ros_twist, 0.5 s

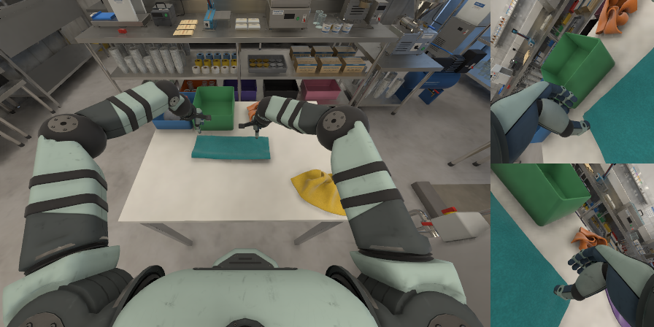R 671 -50 860, -3 0 -100, 100 5 -3, 44, tips 13 11 105, 17 67 105, 3 67 105, -11 68 102. L 660 198 902, -4 0 -100, -100 0 4, 41, tips 13 -13 104, 18 -66 106, 4 -66 105, -10 -66 103. Base. Head 0 56. Camera 127 1 1410, 56 0 -83, 0 -100 0

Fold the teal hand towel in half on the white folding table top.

right_twist: {linear: {x: 0.002, y: -0.002, z: 0.002}, angular: {x: -0.01, y: -0.05, z: -0.05}}
right_gripper: {position: 0.043}
right_thumb: {thumb_x: 0.000, thumb_y: 0.000, thumb_z: 0.000}
right_index: {index_x: 0.000, index_y: 0.000, index_z: 0.000}
right_middle: {middle_x: 0.000, middle_y: 0.000, middle_z: 0.000}
right_ring: {ring_x: 0.000, ring_y: 0.000, ring_z: 0.000}
left_twist: {linear: {x: 0.004, y: 0.002, z: 0.018}, angular: {x: 0.02, y: -0.06, z: 0.00}}
left_gripper: {position: 0.041}
left_thumb: {thumb_x: 0.000, thumb_y: 0.000, thumb_z: 0.000}
left_index: {index_x: 0.000, index_y: 0.000, index_z: 0.000}
left_middle: {middle_x: 0.000, middle_y: 0.000, middle_z: 0.000}
left_ring: {ring_x: 0.000, ring_y: 0.000, ring_z: 0.000}
cmd_vel: {linear: {x: 0.000, y: 0.000}, angular: {z: 0.000}}
head: {pan: 0.00, tilt: 0.00}
